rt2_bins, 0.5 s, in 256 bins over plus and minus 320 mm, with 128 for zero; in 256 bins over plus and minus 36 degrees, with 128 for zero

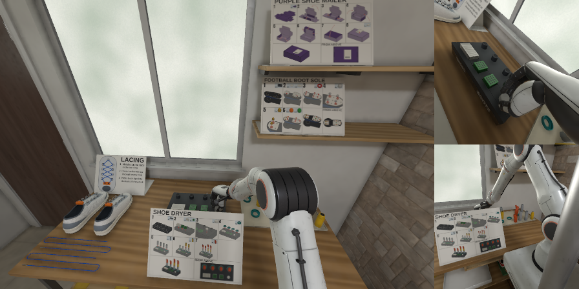R 693 216 88, -1 13 -99, 86 51 5, 21, tips 22 45 177, 33 86 178, 8 90 178, -15 61 79, -31 60 72. Base. Camera 33 164 853, 89 7 -46, 8 -100 0

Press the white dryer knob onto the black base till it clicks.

0 128 128 125 128 128 128 243 128 128 128 128 128 128 128 128 128 128 128 128 128 128 128 128 128 128
